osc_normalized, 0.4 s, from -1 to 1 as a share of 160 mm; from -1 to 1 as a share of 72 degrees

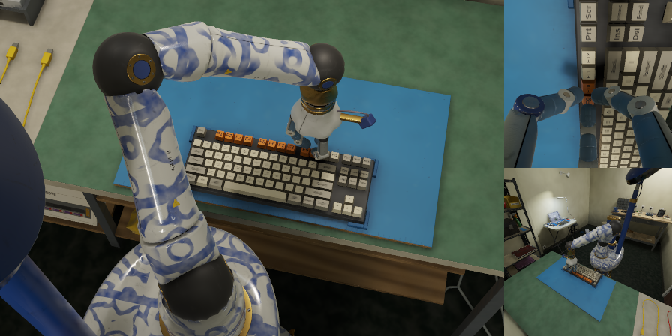R 419 -121 929, 0 0 -100, -86 50 0, 11, tips 0 -14 146, 11 7 147, -11 7 146. Base. Camera -254 -189 2132, 44 13 -89, 22 -97 -3

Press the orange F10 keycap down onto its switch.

[-0.003, 0.009, 0.002, 0.000, 0.000, 0.009, 0.71, 0.000, 0.000, 0.000, 0.000, 0.000, 0.000, 0.000, 0.000, 0.000, 0.000, 0.000, 0.000]
